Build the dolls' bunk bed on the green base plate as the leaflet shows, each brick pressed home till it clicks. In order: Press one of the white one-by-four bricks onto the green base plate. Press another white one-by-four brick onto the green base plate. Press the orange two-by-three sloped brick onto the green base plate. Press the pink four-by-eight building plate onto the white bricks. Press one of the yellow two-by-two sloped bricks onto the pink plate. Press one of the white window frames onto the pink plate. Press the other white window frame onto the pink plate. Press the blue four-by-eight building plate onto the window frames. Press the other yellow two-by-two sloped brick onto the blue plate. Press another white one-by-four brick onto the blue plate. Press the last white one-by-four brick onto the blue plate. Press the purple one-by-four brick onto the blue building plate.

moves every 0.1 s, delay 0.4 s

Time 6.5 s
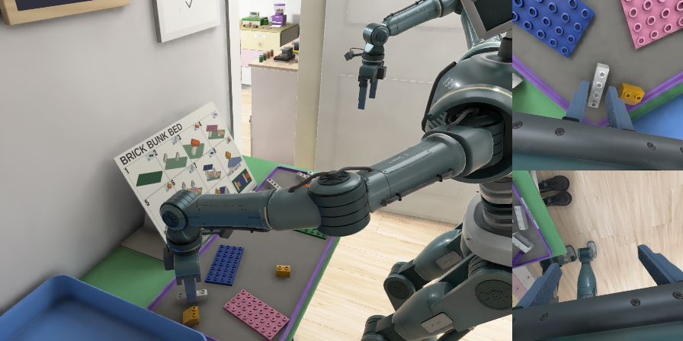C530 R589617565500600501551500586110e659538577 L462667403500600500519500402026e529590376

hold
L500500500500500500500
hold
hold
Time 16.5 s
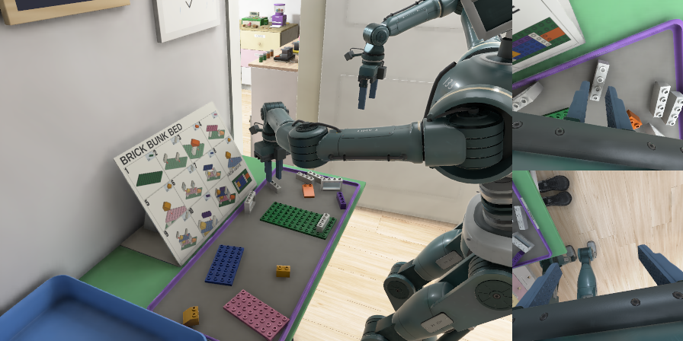C530 R589617565500600501551500586110e659538577 L511661516500600500587500549024e527598443

L500503500
hold
L500499500500500500483
hold
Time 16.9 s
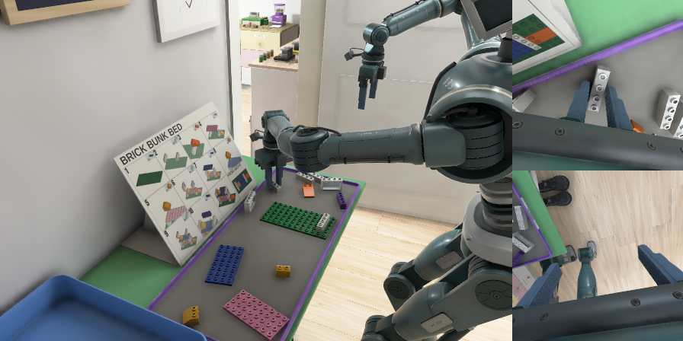C530 R589617565500600501551500586110e659538577 L511668516500600500587500549024e528600444

L500500500
hold
hold
hold
L500493500
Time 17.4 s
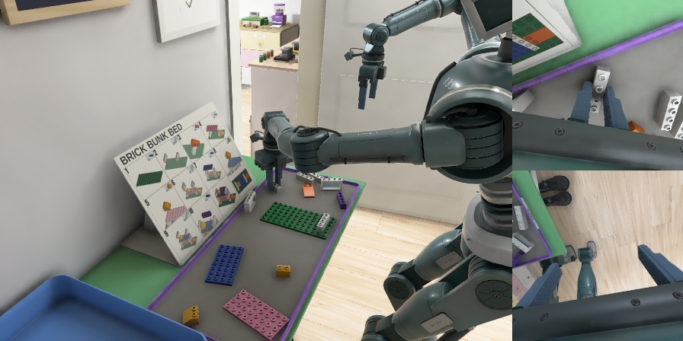C530 R589617565500600501551500586110e659538577 L511667516500600500587500549015e528600444

L500486498500501500500
L501483491500506500500
L503486483500511500500
L504490480500515500500
L504494480500517500500
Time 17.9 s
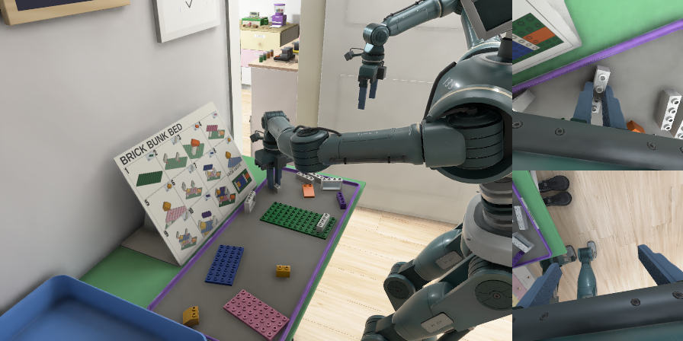C530 R589617565500600501551500586110e659538577 L511666516500600500587500549014e527599443

L504496480500518499500
L503497480500518499500
L503497480500518500500
L503498480500518500500
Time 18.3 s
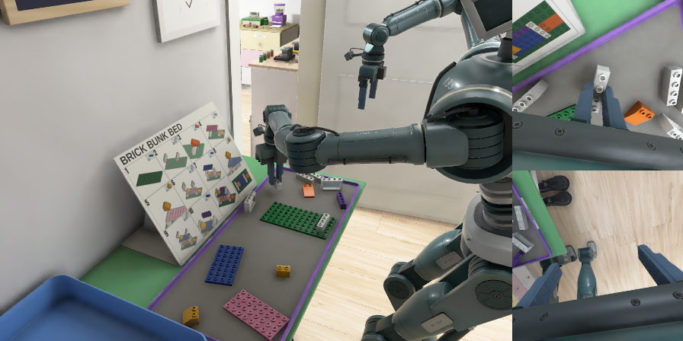C530 R589617565500600501551500586110e659538577 L512660509500600501595500533014e523597434

L504499480500518500500
L504500481499517500500
L503500480499517500500
L503500480500518499500e498494481
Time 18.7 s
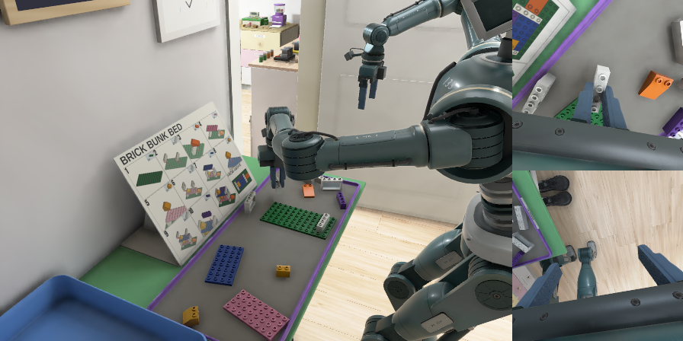C530 R589617565500600501551500586110e659538577 L514659501500600501600500506014e521596425

L504501480500518499500
L504501480500517500500
L504503477500515500500
L504506477500512500500
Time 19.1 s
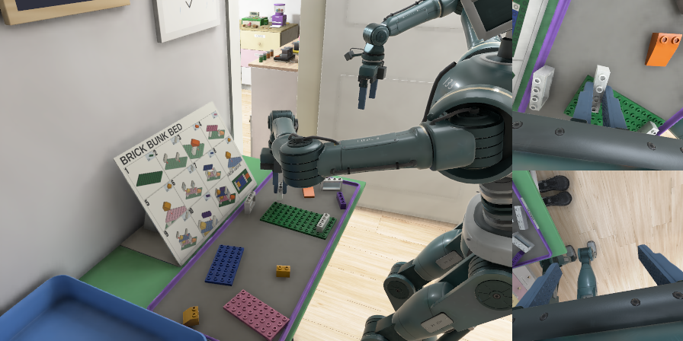C530 R589617565500600501551500586110e659538577 L515659492500600500598500480014e520594416

L503510482500507500500
L502511489
L501508495
L500503499
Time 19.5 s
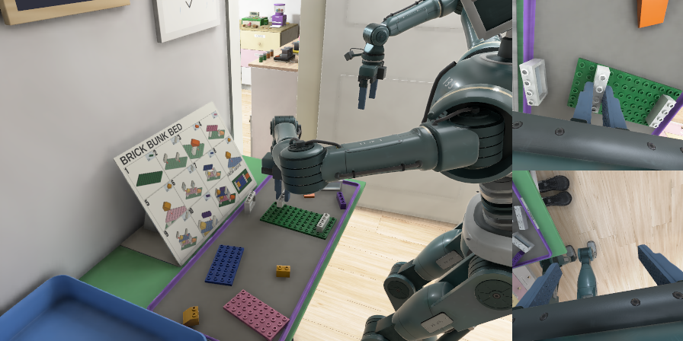C530 R589617565500600501551500586110e659538577 L517660483501600500590499457014e520593407

hold
hold
L500502500
L500505500
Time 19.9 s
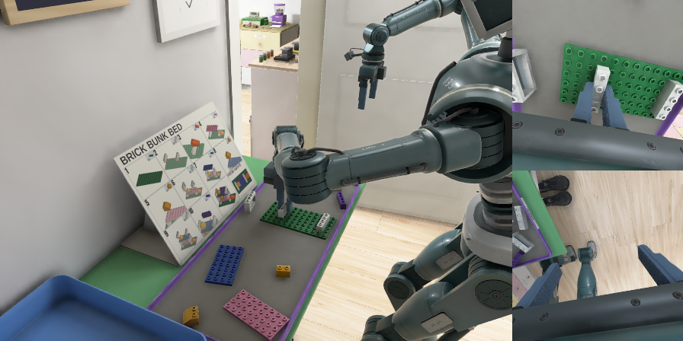C530 R589617565500600501551500586110e659538577 L517663479501600500589499454014e521595405

hold
hold
hold
L500500499
hold
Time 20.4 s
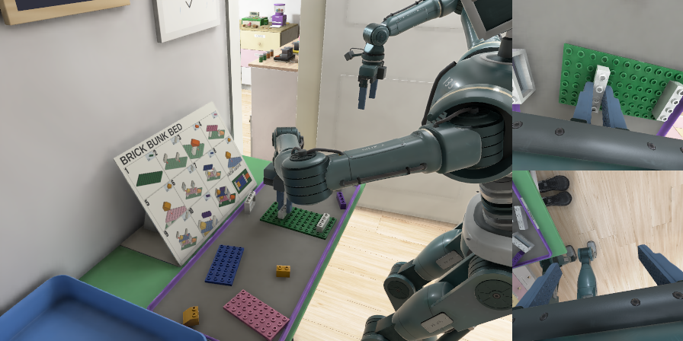C530 R589617565500600501551500586110e659538577 L517665479501600500589499454014e521595405

hold
hold
L500502500
L500503500
hold
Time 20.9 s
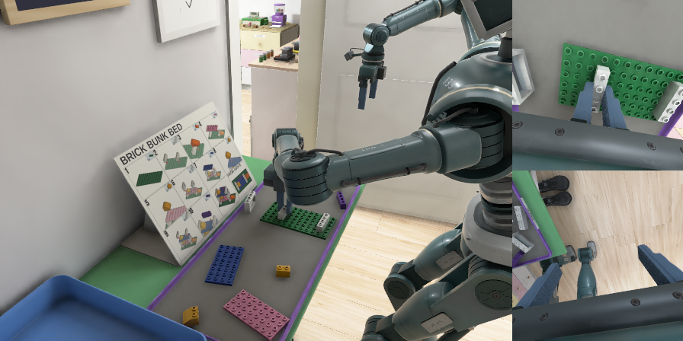C530 R589617565500600501551500586110e659538577 L517665478501600500589499454014e521595405

hold
L500505500
L500508500
L500511499
L500512499
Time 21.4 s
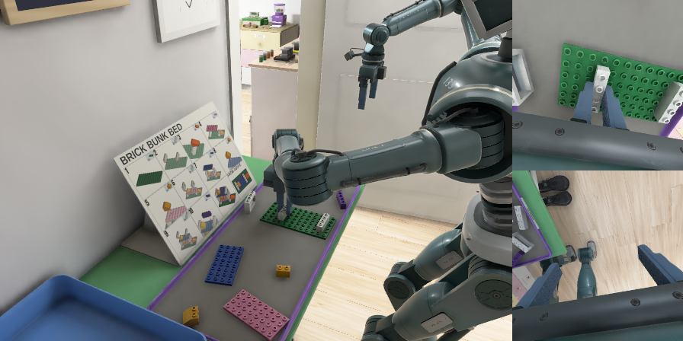C530 R589617565500600501551500586110e659538577 L517665478500600500589500454014e521596405

hold
hold
hold
L500506499
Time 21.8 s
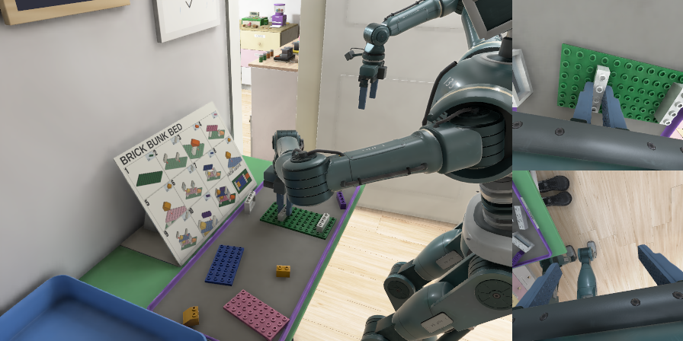C530 R589617565500600501551500586110e659538577 L517666479500600500589500454014e521596405

L500502499500500499510
L500500499
L500500500500500500500
hold
hold
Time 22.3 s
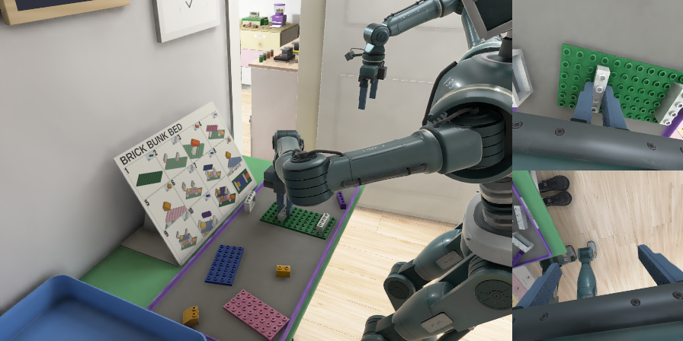C530 R589617565500600501551500586110e659538577 L517666478500600499589499454017e521596405

hold
L500493500
L501485501
L504478506500497500500
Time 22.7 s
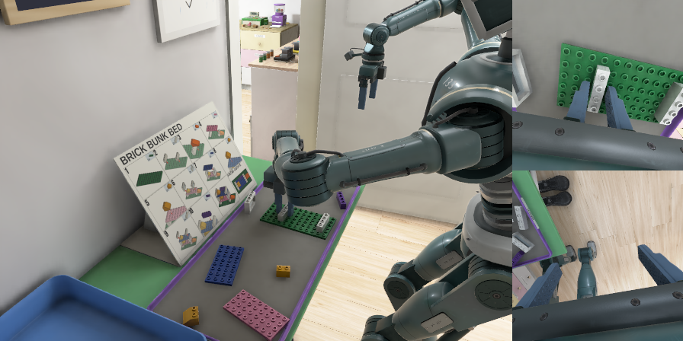C530 R589617565500600501551500586110e659538577 L517666478500600499589499454024e521596405

L507476513500494500517
L513480521500489500500
L517487527500485500500
L519491531500483500500
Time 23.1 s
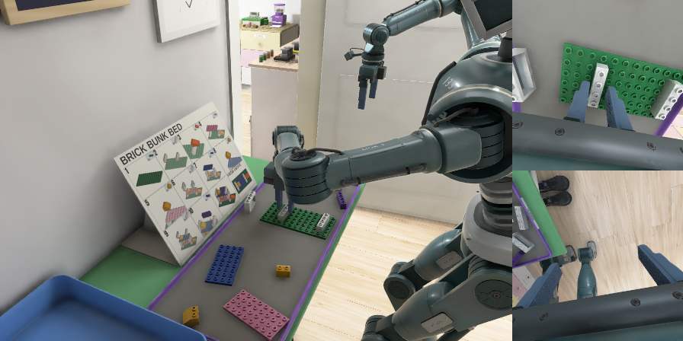C530 R589617565500600501551500586110e659538577 L518661479500600499589499455024e521594405

L519494532500483500500
L520497533500483500500
L520499532500483500500
L519502531500485500500
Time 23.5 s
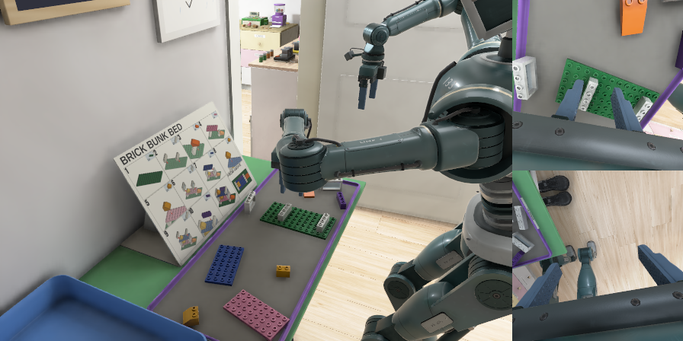C530 R589617565500600501551500586110e659538577 L525654490500600500597500474041e520593415

L517504528501488500500
L513506521
L509507513500498500500
L504506506
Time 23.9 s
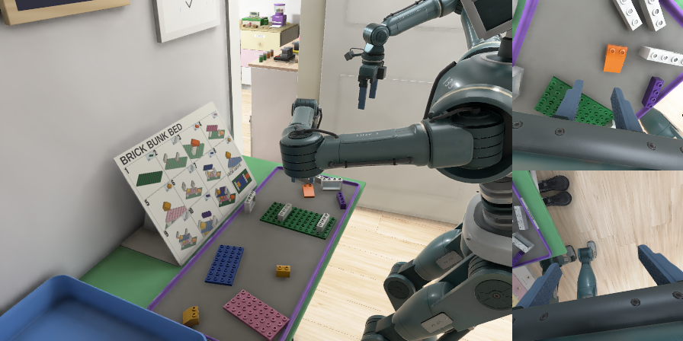C530 R589617565500600501551500586110e659538577 L533653504500600500600500498041e522594429

hold
hold
hold
hold
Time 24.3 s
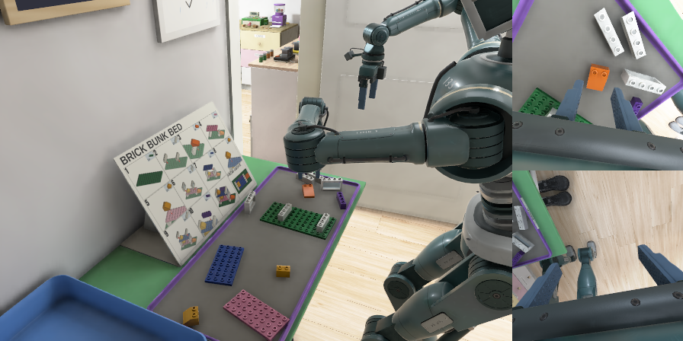C530 R589617565500600501551500586110e659538577 L537656510500600500600500504041e524596436

L500506500
L500513499
L500519499
L500521500
L500520500
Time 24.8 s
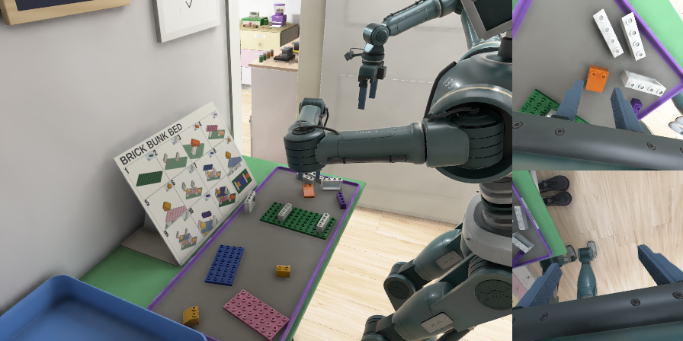C530 R589617565500600501551500586110e659538577 L537657510500600500600500504041e524596436

L500516500
L500509500
hold
hold
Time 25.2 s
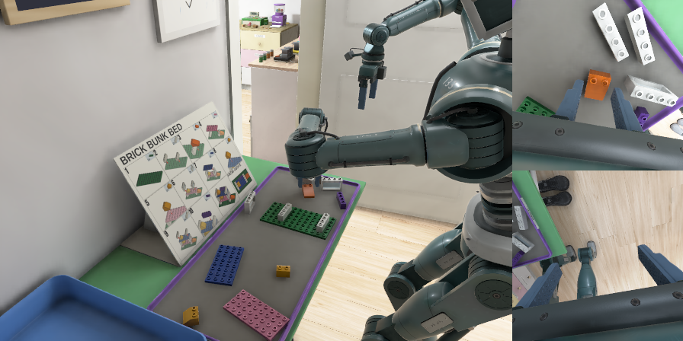C530 R589617565500600501551500586110e659538577 L537665510500600500600500504041e525600436

L500499500501500500479
hold
hold
hold
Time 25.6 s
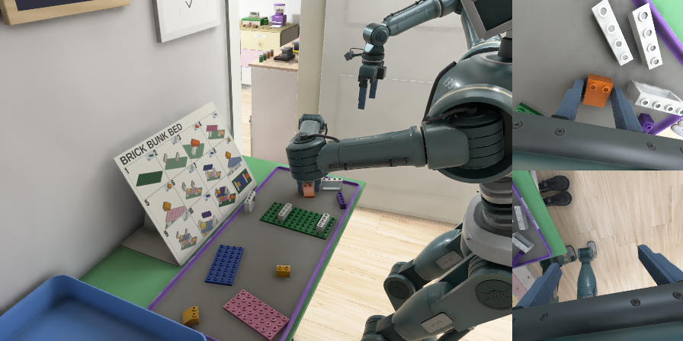C530 R589617565500600501551500586110e659538577 L537668510500600500600500504041e525602436

hold
hold
L500493500
L500484500
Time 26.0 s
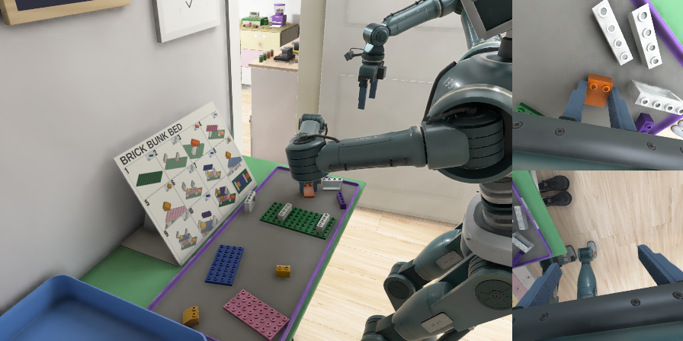C530 R589617565500600501551500586110e659538577 L537667510500600501600500504030e525602436

L499475500
L499471499
L495476496500506500500
L491485491499512500500
L490493490500516500500
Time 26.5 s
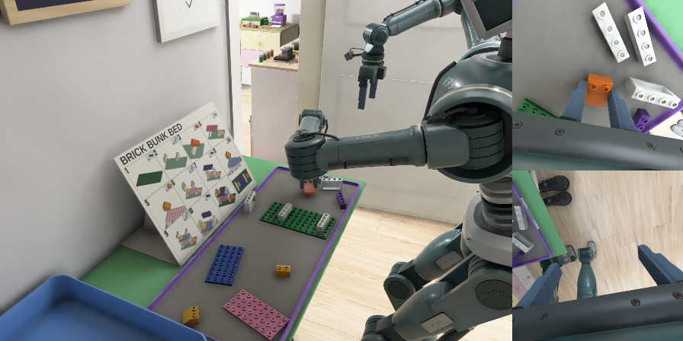C530 R589617565500600501551500586110e659538577 L537661510500600501600500504030e524599435

L492496491500518500500
L493498492500518500500
L493499493500518500500
L493500493500518500500
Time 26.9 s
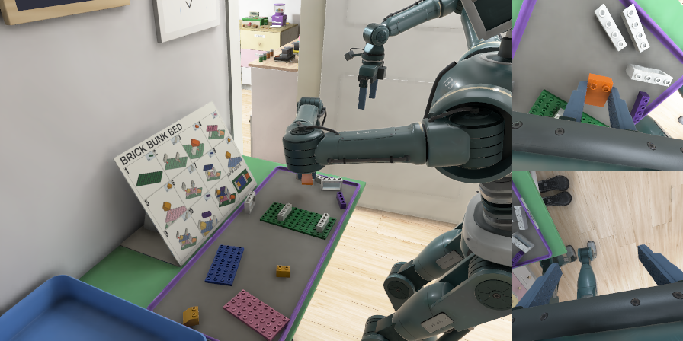C530 R589617565500600501551500586110e659538577 L534654507500600501599500489030e523594432

L493499493500518500500
L493499493500518500500
L493500493500518500500
L493500493500519500500
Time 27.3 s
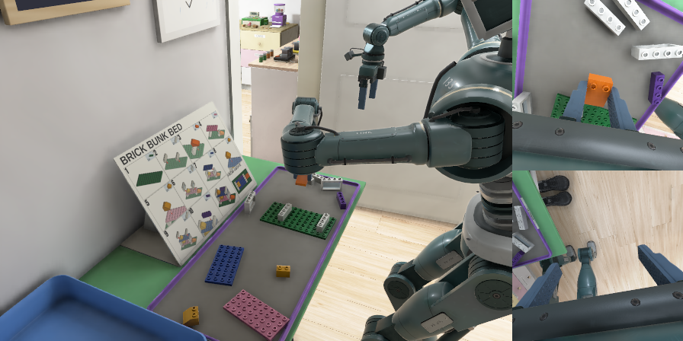C530 R589617565500600501551500586110e659538577 L531653504500600500593500463030e522593429

L493500493500519500500
L493500493500518500500
L493500493500518500500
L493500493500518500500
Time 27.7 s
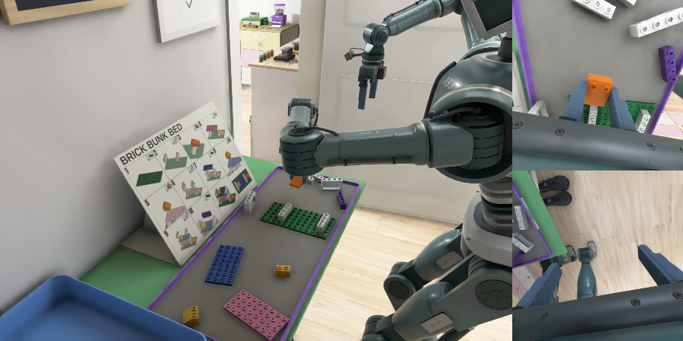C530 R589617565500600501551500586110e659538577 L528653501501600500579500439030e521592426

L493500493500518500500
L493500493500519500500
L493500492500519500500
L493501492500518500500
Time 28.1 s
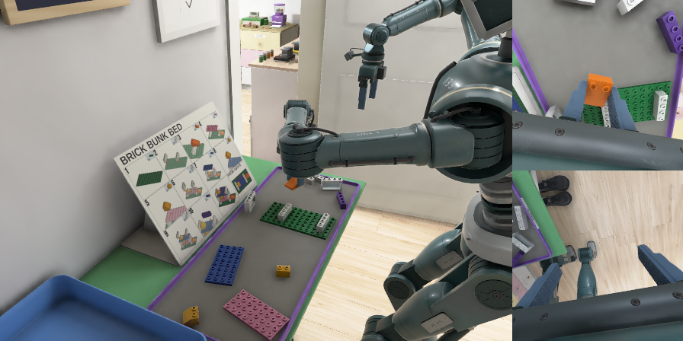C530 R589617565500600501551500586110e659538577 L525653498501600500559499420030e520592423

L493501493500518499500
L493501493499518500500
L493501492499518500500
L493502492500518500500
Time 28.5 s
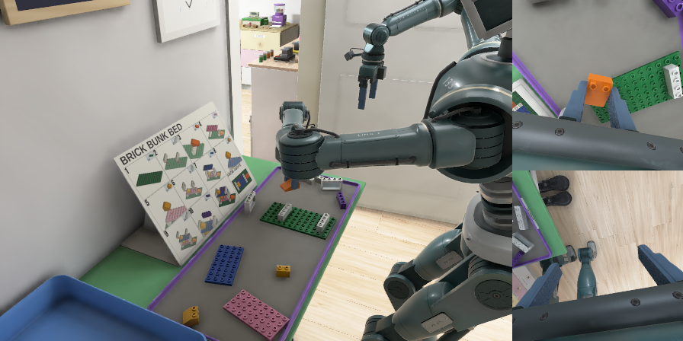C530 R589617565500600501551500586110e659538577 L522653494501600500535499406030e520591420

L493502493500519500500
L493502493500519500500e499495495
L493501493500518500500
L493501493500518500500
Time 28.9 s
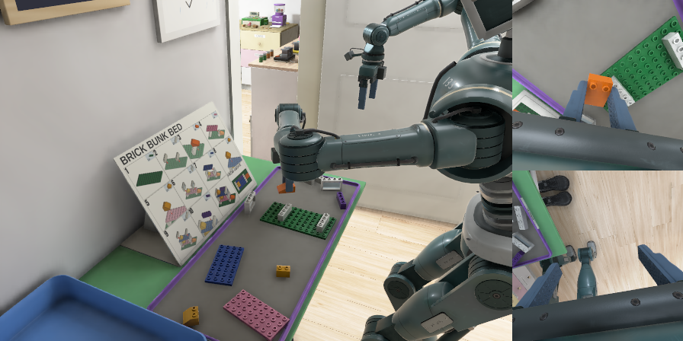C530 R589617565500600501551500586110e659538577 L519654491501600499509498400030e520591417

L493502493500518500500
L492503492500518500500
L491505491500518500500
L490510489500514500500
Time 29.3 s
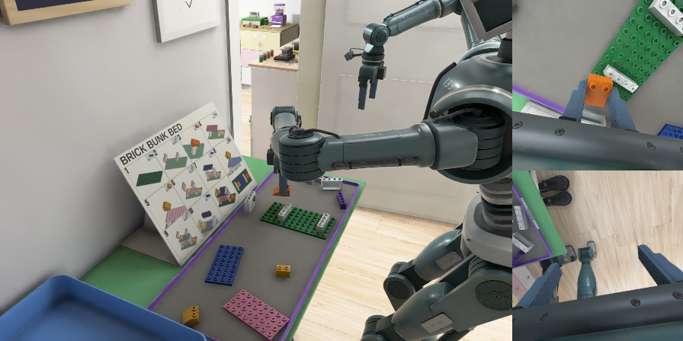C530 R589617565500600501551500586110e659538577 L516655488501600498481498402030e519589415

L489514489500509500500
L492517492
L497517497
L500511500500500501500
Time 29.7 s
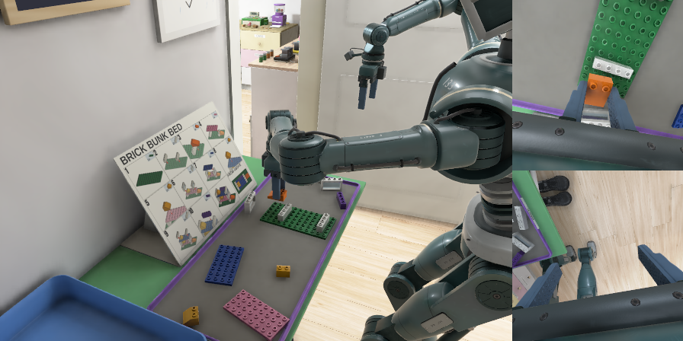C530 R589617565500600501551500586110e659538577 L512657484500600498457498410030e519590412

hold
hold
L502501499
L503503498
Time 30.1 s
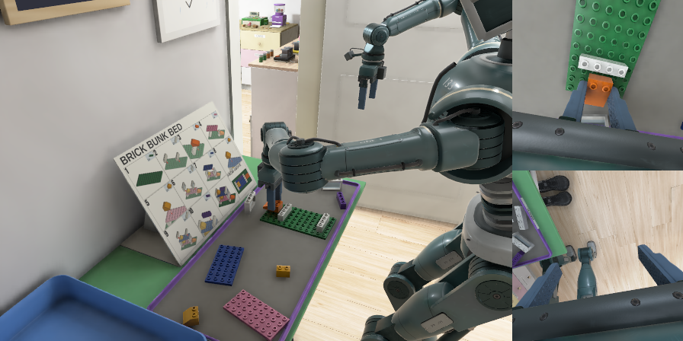C530 R589617565500600501551500586110e659538577 L510663483500600498454498411030e520593411

L503504498
L502503499
L501501499
hold
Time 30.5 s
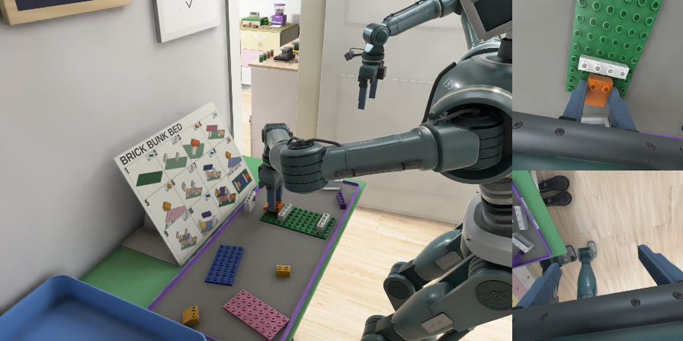C530 R589617565500600501551500586110e659538577 L511664482499600498454498411030e520593410

hold
hold
L500500501
L500501501
hold
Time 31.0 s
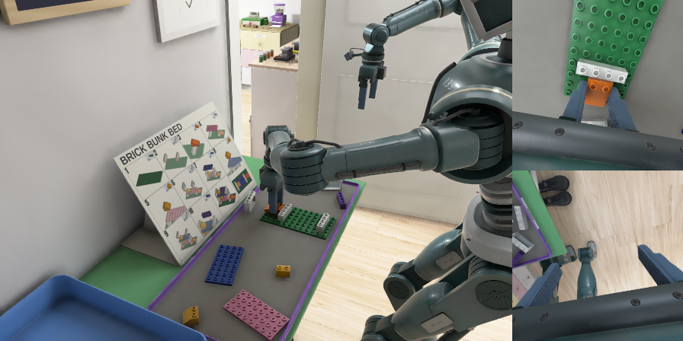C530 R589617565500600501551500586110e659538577 L511665482500600498454498411030e520593410

hold
hold
L501501500
L501503500
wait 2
L500507500
L500511500
L500515499
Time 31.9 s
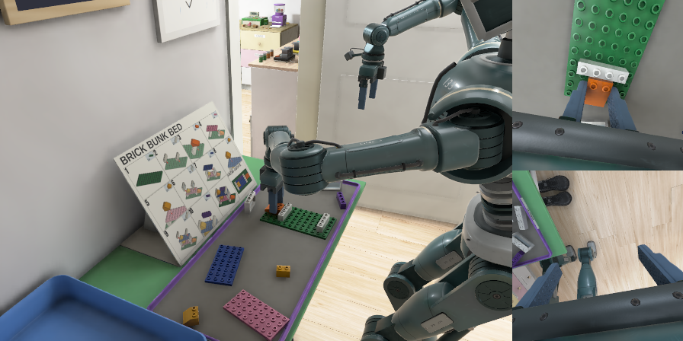C530 R589617565500600501551500586110e659538577 L511665482499600498454498411030e520593410

L500519499
L500520499
hold
hold
L500510499
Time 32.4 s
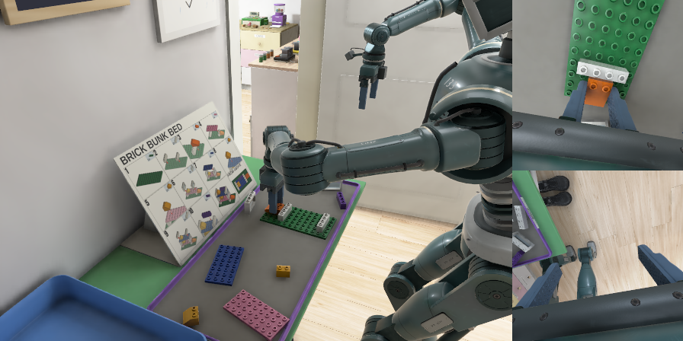C530 R590616565500600501551500586110e659538577 L511665482500600498454498411030e520593410

L500502499
L500498500
L500497500
L501496500
hold
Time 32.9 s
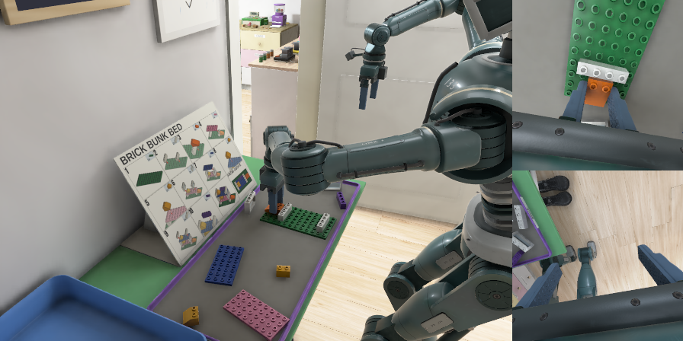C530 R589617565500600501551500586110e659538577 L511665482500600498454498411030e520593410

hold
hold
hold
L499502500
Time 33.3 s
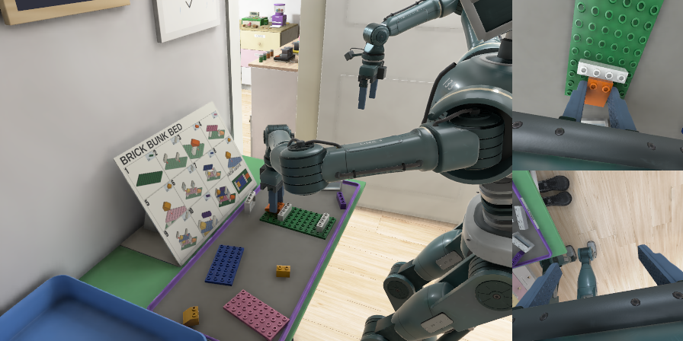C530 R589617565500600501551500586110e660538577 L511664482499600498454498411030e520593410

L499504500
hold
hold
hold
L500502500
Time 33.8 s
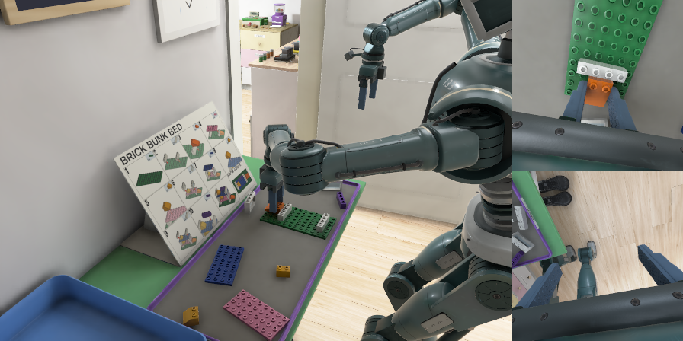C530 R589617565500600501551500586110e659538577 L511665482500600498454498411030e520593410

L500503500
hold
hold
L500506500
L500510500
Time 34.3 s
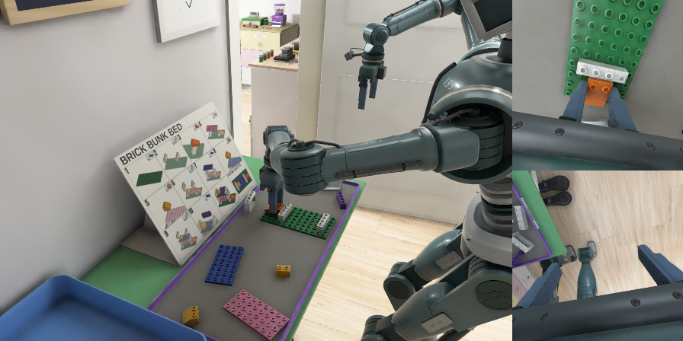C530 R589617565500600501551500586110e659538577 L511665482499600498454498411030e520593410

L500514500
L500517500
hold
L501516499
hold
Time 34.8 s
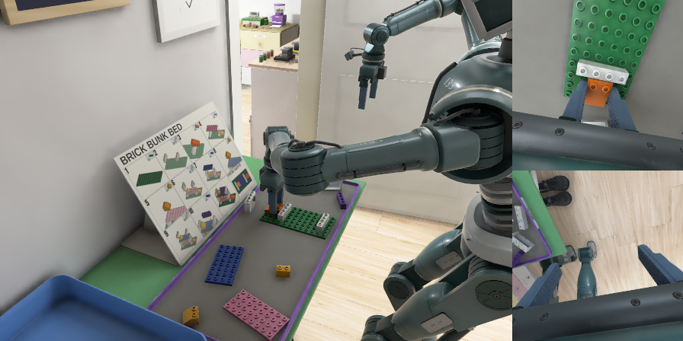C530 R589617565500600501551500586110e659538577 L511666482499600498454498411030e520594410

hold
L501508499
L501502499499500499510
L501500499
hold
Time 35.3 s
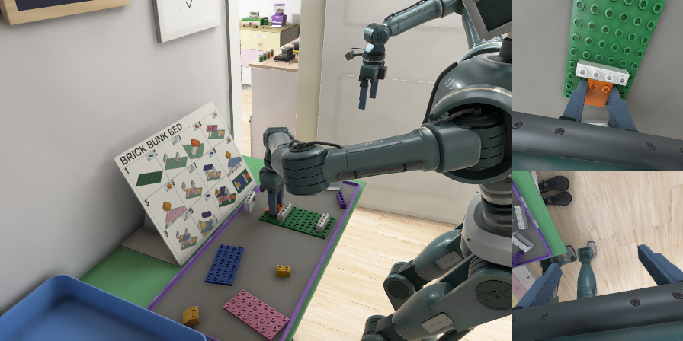C530 R590617565500600501551500586110e659538577 L511666482499600498454498411030e520594411

hold
hold
hold
L500492500
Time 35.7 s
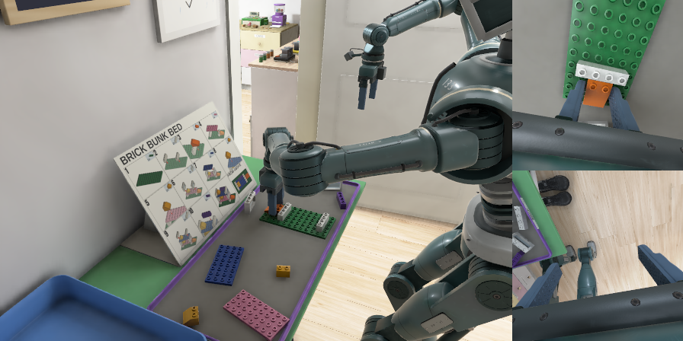C530 R589617565500600501551500586110e660538577 L511666482500600497454498411040e520594410

L499484499
L497480489500496500500
L496483478500491500533
L495488474500486500500
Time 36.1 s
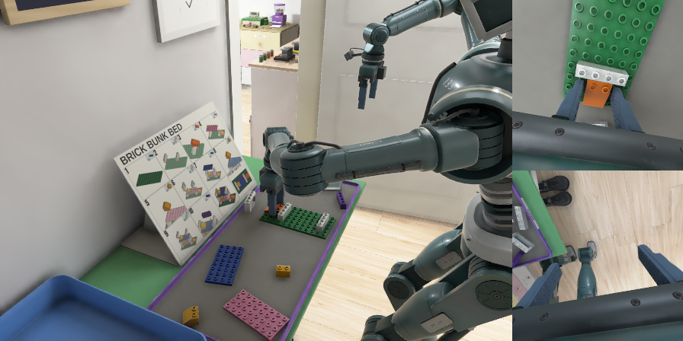C530 R589617565500600501551500586110e659538577 L511665482500600497454498411040e520593410

L496494476500483500500
L497497479500481500500
L497498481500481500500
L497498482500481500500
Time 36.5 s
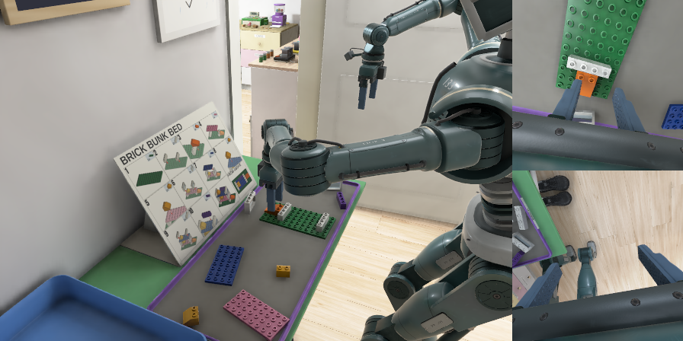C530 R589617565500600501551500586110e659538577 L510658475500600498465498406054e520590402

L497498483500481500500
L497499483500481500500
L497499483500480500500e504495486
L497499483500480500500
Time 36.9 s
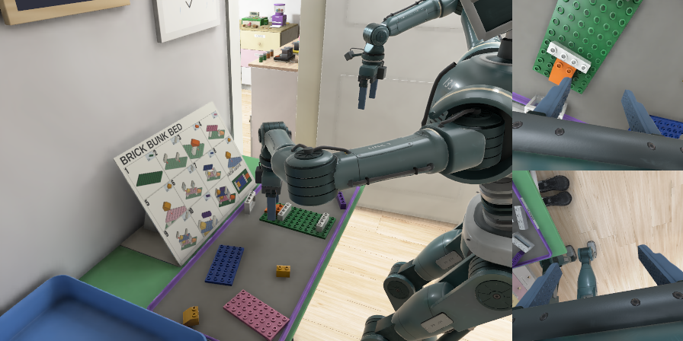C530 R589617565500600501551500586110e659538577 L508656466500600498492498400073e522589394

L497499482500481500500
L497499482500481500500
L497499483500481500500
L497499483500481500500
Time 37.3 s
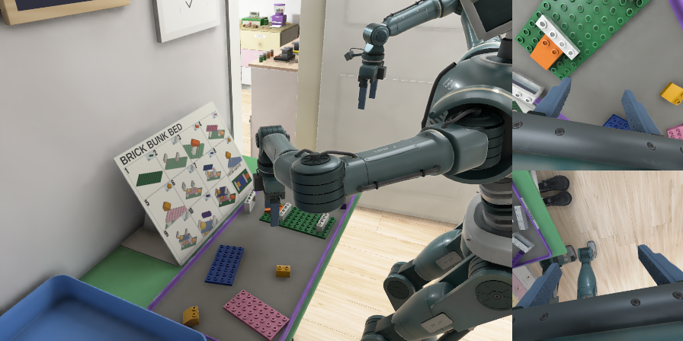C530 R589617565500600501551500586110e659538577 L507656459501600499521499402073e524588387

L497500483500481500500
L497500483500481500500
L497500483500481500500
L497500482500481500500
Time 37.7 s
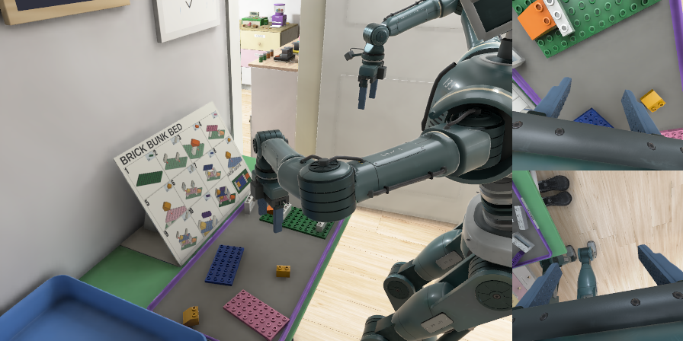C530 R589617565500600501551500586110e659538577 L506655451501600499548499412073e526587381

L497500482500481500500
L497499483500481500500
L497499484500481500500
L497500483500481500500
